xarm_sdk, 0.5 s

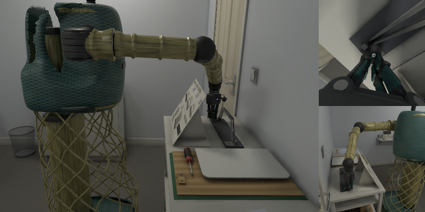R 690 306 30, 0 0 -100, -74 -67 0, 9. Base. Camera 514 -1236 568, -10 95 -30, 99 11 1
arm.set_servo_cartesian([690.2, 306.5, 30.0, 179.8, 0.1, -48.0])
arm.set_gripper_position(72)
base.move(0.0, 0.0, 0.0)

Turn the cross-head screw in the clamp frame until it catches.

arm.set_servo_cartesian([702.2, 309.2, 29.2, 180.1, -0.3, -92.8])
arm.set_gripper_position(0)
